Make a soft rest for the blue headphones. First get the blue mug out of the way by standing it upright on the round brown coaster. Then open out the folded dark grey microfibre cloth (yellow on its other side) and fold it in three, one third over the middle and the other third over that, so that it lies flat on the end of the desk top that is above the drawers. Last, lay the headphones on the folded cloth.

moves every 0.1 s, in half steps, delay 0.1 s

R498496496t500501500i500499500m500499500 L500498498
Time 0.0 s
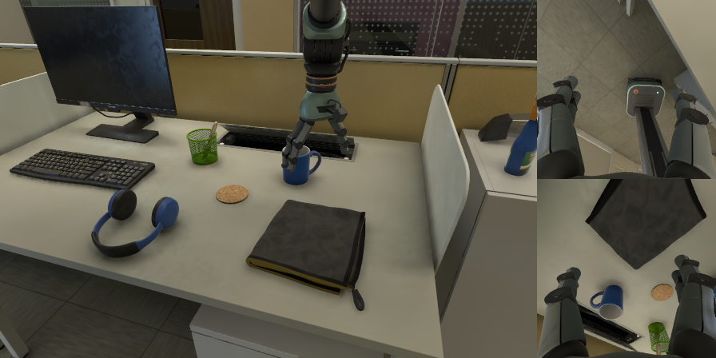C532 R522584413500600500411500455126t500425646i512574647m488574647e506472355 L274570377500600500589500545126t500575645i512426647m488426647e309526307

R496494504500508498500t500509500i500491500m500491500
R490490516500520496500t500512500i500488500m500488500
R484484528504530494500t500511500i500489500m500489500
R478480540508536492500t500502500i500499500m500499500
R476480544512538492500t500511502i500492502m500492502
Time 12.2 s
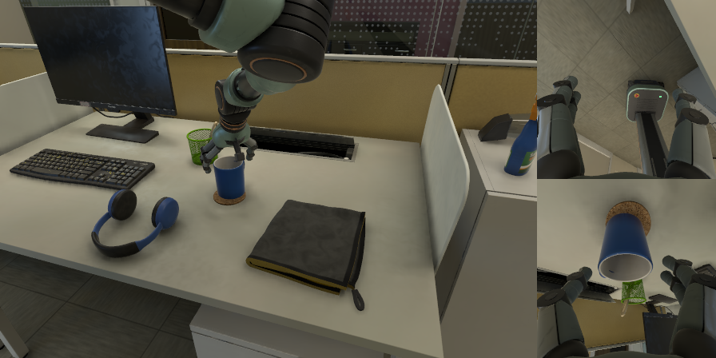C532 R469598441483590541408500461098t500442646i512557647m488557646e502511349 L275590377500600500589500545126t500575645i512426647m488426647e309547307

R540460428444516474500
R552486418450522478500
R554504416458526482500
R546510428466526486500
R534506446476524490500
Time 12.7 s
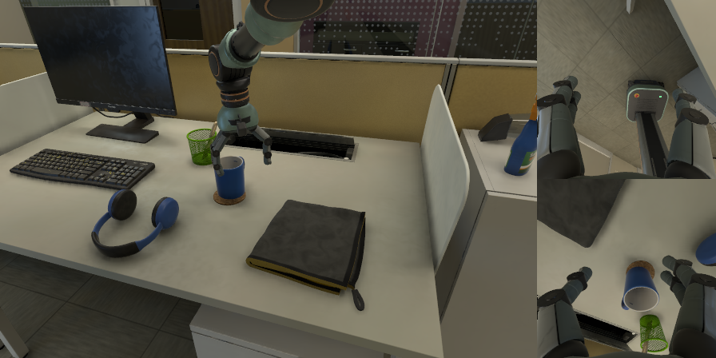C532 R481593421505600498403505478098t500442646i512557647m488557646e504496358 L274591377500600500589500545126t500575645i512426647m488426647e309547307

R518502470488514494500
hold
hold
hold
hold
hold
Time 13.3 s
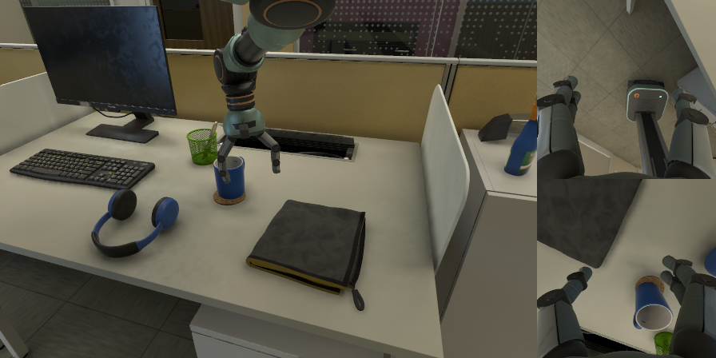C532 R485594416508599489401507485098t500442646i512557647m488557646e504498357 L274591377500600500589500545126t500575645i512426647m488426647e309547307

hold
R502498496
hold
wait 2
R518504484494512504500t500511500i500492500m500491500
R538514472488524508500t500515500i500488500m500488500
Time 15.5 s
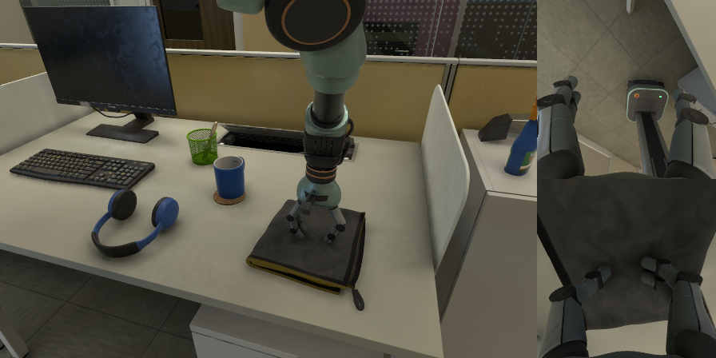C532 R519621391496600500409496540041t500469645i512527646m488528646e508500343 L274591377500600500589500545126t500575645i512426647m488426647e309547307

Ri500505501m500505501
Rt500498501m500504501
R498500498i500504500m500504501
R498504498
R498506498t500497501
Ri500504501
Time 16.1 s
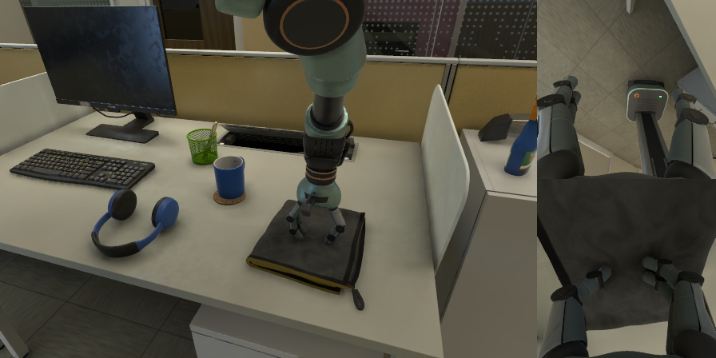C532 R519622391496600500408497540043t500470645i512530646m488530647e508501343 L274591377500600500589500545126t500575645i512426647m488426647e309547307

hold
Rt500496501
hold
R506502492
R518502482500498500500m500504501
R530502470498496500500t500495501
R536502464498496500500m500503500
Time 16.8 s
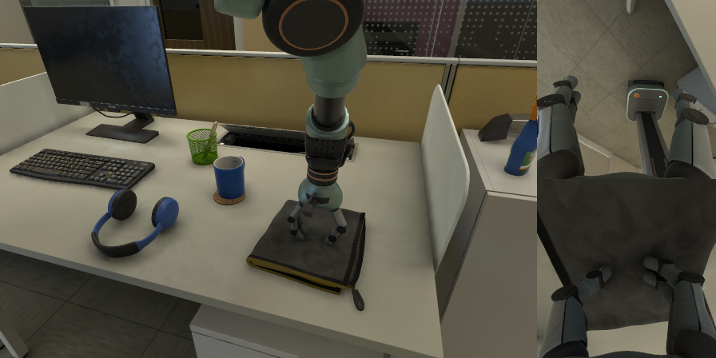C532 R520622391496600500408496540044t500470646i512531647m488531647e508501342 L274591377500600500589500545126t500575645i512426647m488426647e309547307

R538502462498496502500t500493501m500502500
R538502462498496502500
R538502460498496500500i500501500m500501500
R538502462500496500500t500492500
R538502460500496500500m500501500
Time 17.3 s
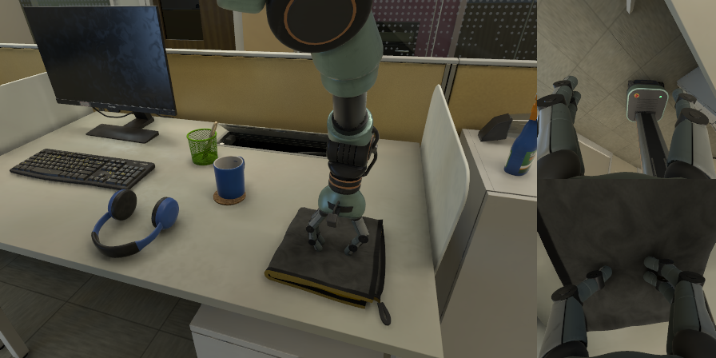C532 R530622382496600499407496536044t500471645i512532647m488532647e509500340 L274591377500600500589500545126t500575645i512426647m488426647e309547307

R536502462500496498500t500492500i500501500m500501500
R536502462500496498500t500492501m500501500
R532502466500496500500t500494501i500501500
R526502472t500502500i500498500m500498500
R514502484t500506499i500495499m500495499
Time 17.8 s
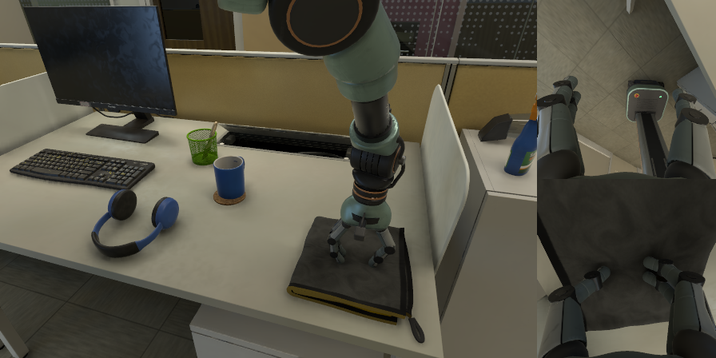C532 R540622373496600499405497533046t500468645i512531646m488531646e509501337 L274591377500600500589500545126t500575645i512426647m488426647e309547307

Rt500509499i500493499m500493499
R500502496500500500500t500506499
Rt500503500i500496500m500497500
R498496496t500501501
R498480496496496506500t500499501i500499501m500499501
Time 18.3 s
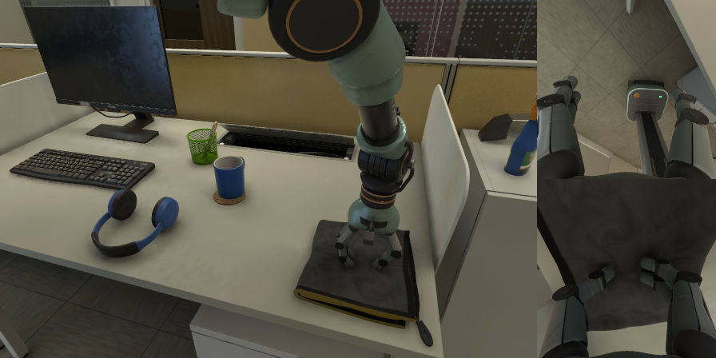C532 R542622371496600499405497532034t500475644i512526645m488526645e509501336 L274591377500600500589500545126t500575645i512426647m488426647e309547307

R506464494492496510500t500501500i500498500m500498500
R530458484494504508500t500507498i500493499m500493499
R552460472500514504500t500514496i500489497m500489497
R566470462510520500500t500514496i500489497m500489497
R568478458516524498500t500496502i500502501m500502501
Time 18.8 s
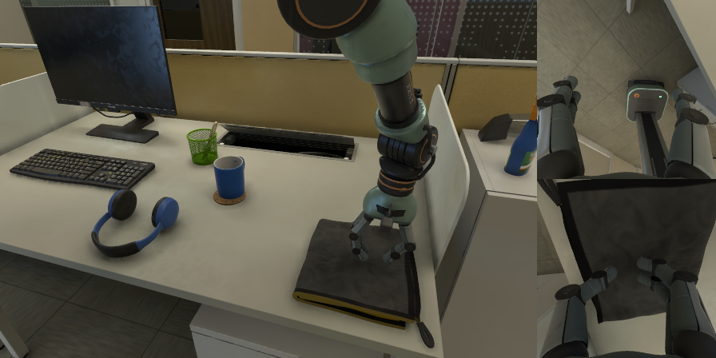C532 R548614368491600496407493536022t500481643i512520645m488520645e510496338 L274591377500600500589500545126t500575645i512426647m488426647e309547307

R558484464520522498500t500499502i500499501m500500501
R538490478520514498500t500491504i500505503m500505503
R518494488512508498500
Ri500503501
R498498498
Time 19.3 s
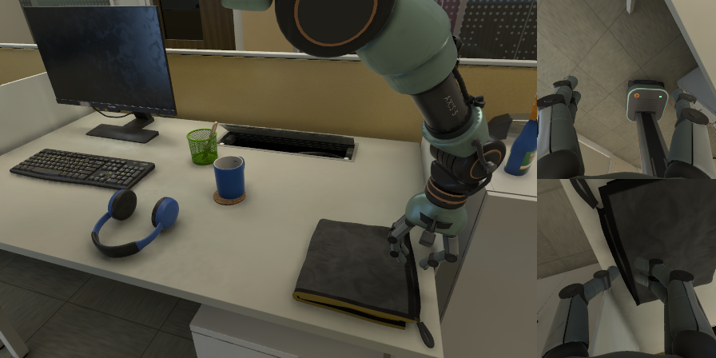C532 R561611361493599513414487549023t500480645i512519646m488520646e511499332 L274590376500600500589500545126t500575645i512426647m488426647e309547307

hold
R498504496500498500500
R492520490496490498500
R488536488494484494500
R490540490496486492500
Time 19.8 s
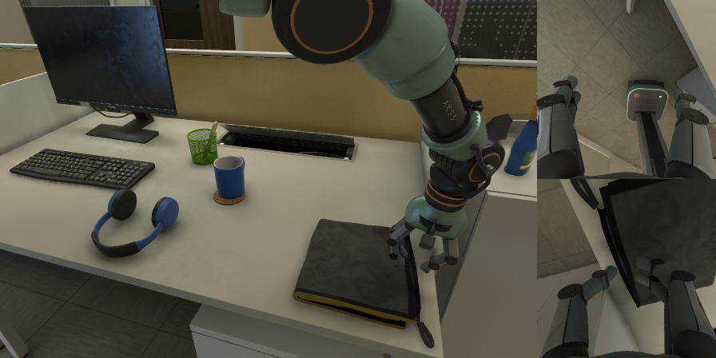C532 R560613361493599511412489546025t500478645i512521646m488520646e510502331 L274590377500600500589500545126t500575645i512426647m488426647e309547307

R494538492498492494500
R498532494498496496500
R498526498498500498500
R498514498m500501500
Rm500500501
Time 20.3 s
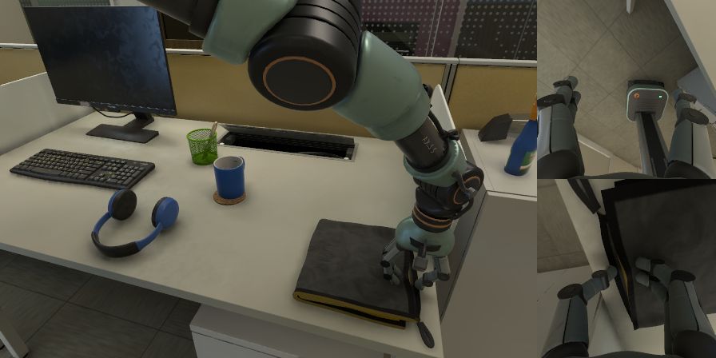C532 R559623359497600508409494540025t500478645i512520646m488520646e505513331 L274591377500600500589500545126t500575645i512426647m488426647e309546307

Rt500505500i500497501m500497501
Rm500497501
Rm500496500
Rt500505500i500497501m500496500
Rt500505500i500497501m500495500
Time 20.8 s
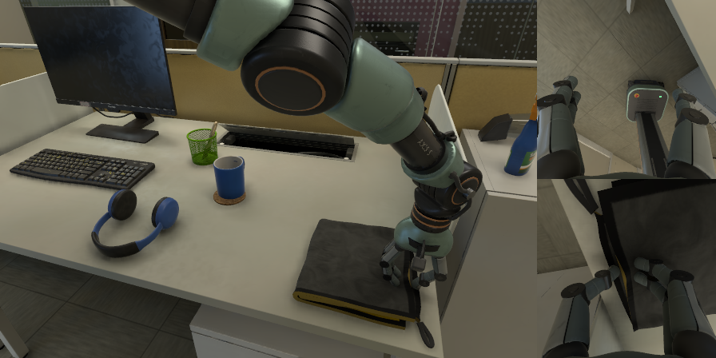C532 R559623360496600508409493540019t500482645i512519646m488518646e505514332 L274591377500600500589500545126t500575645i512426647m488426647e309547307

Ri500497501
Rt500505500i500501500m500496500
Rt500505500m500495500
hold
Rt500505500i500502501m500499500
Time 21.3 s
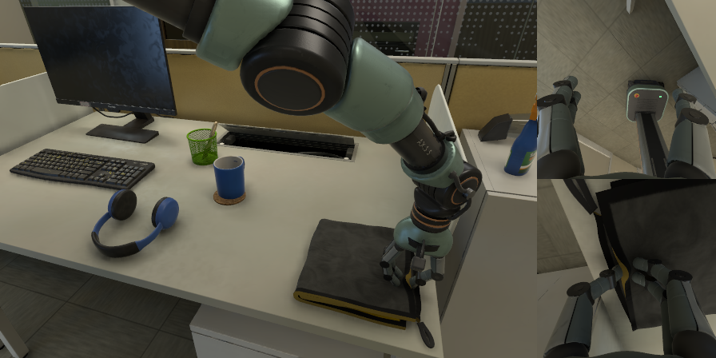C532 R559623360496600508409493540010t500489645i512517646m488515647e505514332 L274591376500600500589500545126t500575645i512426647m488426647e309547307

Rt500505500i500502501
Rt500505500
Rt500505500i500502501m500499500
Rt500501500
Rt500506497i500496500m500493498
